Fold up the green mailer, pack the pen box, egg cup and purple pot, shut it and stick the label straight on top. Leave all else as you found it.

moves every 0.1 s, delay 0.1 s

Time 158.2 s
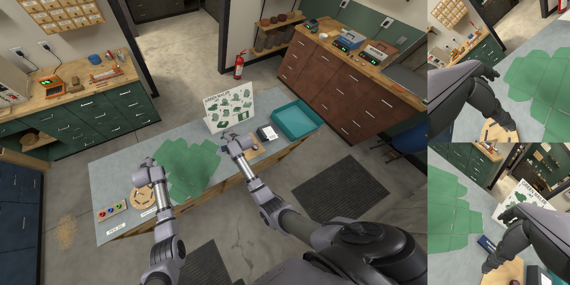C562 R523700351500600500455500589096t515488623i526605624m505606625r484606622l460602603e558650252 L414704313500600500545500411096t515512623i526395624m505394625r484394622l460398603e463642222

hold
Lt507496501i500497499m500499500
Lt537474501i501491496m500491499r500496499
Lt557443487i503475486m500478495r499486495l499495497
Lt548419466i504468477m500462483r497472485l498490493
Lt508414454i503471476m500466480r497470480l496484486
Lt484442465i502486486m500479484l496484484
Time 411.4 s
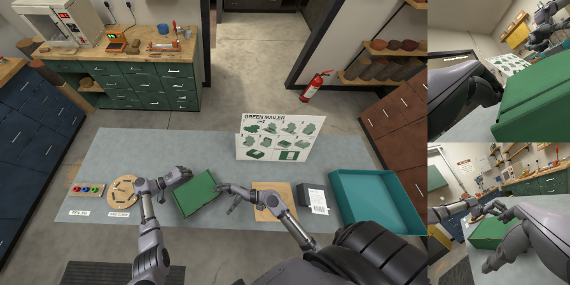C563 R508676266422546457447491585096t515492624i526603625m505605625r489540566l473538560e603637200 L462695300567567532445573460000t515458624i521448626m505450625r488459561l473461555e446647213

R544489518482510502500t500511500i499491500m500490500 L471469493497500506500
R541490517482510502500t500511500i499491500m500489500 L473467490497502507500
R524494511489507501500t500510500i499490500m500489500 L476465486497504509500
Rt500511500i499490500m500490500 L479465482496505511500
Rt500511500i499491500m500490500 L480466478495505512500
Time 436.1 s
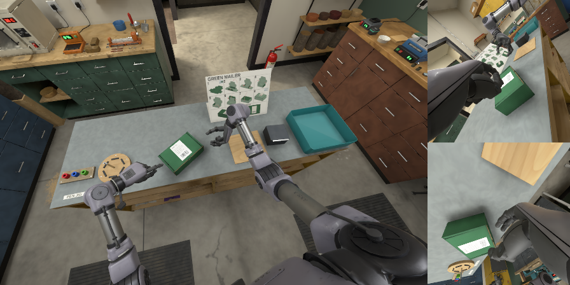C562 R494669347406531486534585460050t515515624i523579625m505579625r489541566l473538559e552634284 L422669298520591536432539438000t533422595i526390621m505460564r489463559l473464555e437645201

done
